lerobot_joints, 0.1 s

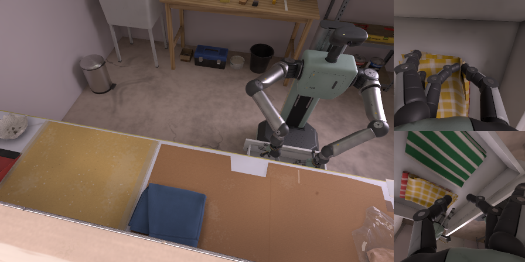R joints 101 39 -115 91 -70 16 -79, 548 -230 619, -9 11 -99, -76 -65 0, 29, tips 0 -24 145, 23 102 130, 0 22 147, -23 103 129. L joints 82 11 -118 79 -60 10 67, 474 43 460, -21 -7 -98, 2 100 -8, 0, tips 0 12 146, 23 -78 145, 0 -5 148, -23 -78 145. Torso joints 458. Base. Camera 1456 -526 1979, -59 -13 -79, -22 98 1
{"right_j1.pos": 100.6, "right_j2.pos": 38.7, "right_j3.pos": -115.1, "right_j4.pos": 90.6, "right_j5.pos": -69.6, "right_j6.pos": 16.0, "right_j7.pos": -78.7, "right_grip.pos": 23, "right_thumb_x.pos": 0.0, "right_thumb_y.pos": -24.4, "right_thumb_z.pos": 145.3, "right_index_x.pos": 23.0, "right_index_y.pos": 101.8, "right_index_z.pos": 130.0, "right_middle_x.pos": 0.0, "right_middle_y.pos": 21.9, "right_middle_z.pos": 146.7, "right_ring_x.pos": -23.0, "right_ring_y.pos": 102.6, "right_ring_z.pos": 129.2, "left_j1.pos": 82.1, "left_j2.pos": 11.3, "left_j3.pos": -118.1, "left_j4.pos": 78.7, "left_j5.pos": -59.9, "left_j6.pos": 10.3, "left_j7.pos": 67.4, "left_grip.pos": 0, "left_thumb_x.pos": 0.0, "left_thumb_y.pos": 12.2, "left_thumb_z.pos": 145.8, "left_index_x.pos": 23.0, "left_index_y.pos": -78.0, "left_index_z.pos": 145.1, "left_middle_x.pos": 0.0, "left_middle_y.pos": -5.3, "left_middle_z.pos": 147.7, "left_ring_x.pos": -23.0, "left_ring_y.pos": -78.1, "left_ring_z.pos": 145.1, "t1.pos": 458.1, "forward.pos": 0.0, "left.pos": 0.0, "turn_left.pos": 0.0}

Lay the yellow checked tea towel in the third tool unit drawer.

{"right_j1.pos": 100.6, "right_j2.pos": 38.7, "right_j3.pos": -115.1, "right_j4.pos": 90.6, "right_j5.pos": -69.6, "right_j6.pos": 16.0, "right_j7.pos": -78.7, "right_grip.pos": 23, "right_thumb_x.pos": 0.0, "right_thumb_y.pos": -24.2, "right_thumb_z.pos": 145.3, "right_index_x.pos": 23.0, "right_index_y.pos": 102.9, "right_index_z.pos": 128.9, "right_middle_x.pos": 0.0, "right_middle_y.pos": 22.7, "right_middle_z.pos": 146.8, "right_ring_x.pos": -23.0, "right_ring_y.pos": 102.1, "right_ring_z.pos": 129.5, "left_j1.pos": 82.3, "left_j2.pos": 13.7, "left_j3.pos": -117.9, "left_j4.pos": 80.2, "left_j5.pos": -58.5, "left_j6.pos": 10.9, "left_j7.pos": 64.8, "left_grip.pos": 0, "left_thumb_x.pos": 0.0, "left_thumb_y.pos": -14.0, "left_thumb_z.pos": 131.2, "left_index_x.pos": 23.0, "left_index_y.pos": -78.0, "left_index_z.pos": 144.5, "left_middle_x.pos": 0.0, "left_middle_y.pos": 32.2, "left_middle_z.pos": 121.4, "left_ring_x.pos": -23.0, "left_ring_y.pos": -78.5, "left_ring_z.pos": 144.7, "t1.pos": 458.0, "forward.pos": 0.1, "left.pos": 0.0, "turn_left.pos": 0.0}
